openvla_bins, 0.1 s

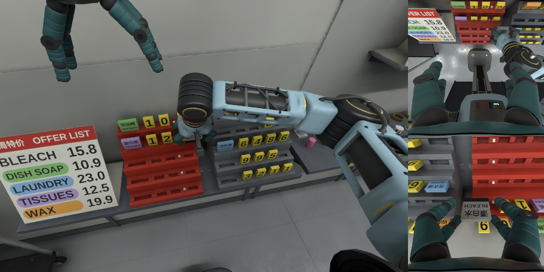R -31 -3 545, -7 32 95, -98 15 -12, 63, tips 18 -39 131, 19 39 131, -19 35 131, -19 -35 131. L -140 -113 274, 0 66 75, 98 -15 13, 112, tips 19 66 131, 19 -66 131, -19 -66 131, -19 66 131. Base. Head -11 49. Camera 1451, 0 -66 -75

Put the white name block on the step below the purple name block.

111 134 126 128 128 128 142 128 128 128 128 128 128 128 128 128 128 128 128 128 128 128 128 128 128 255 128 128 128 128 128 128 128 128 128 128 128 128 128 128 128 128 128
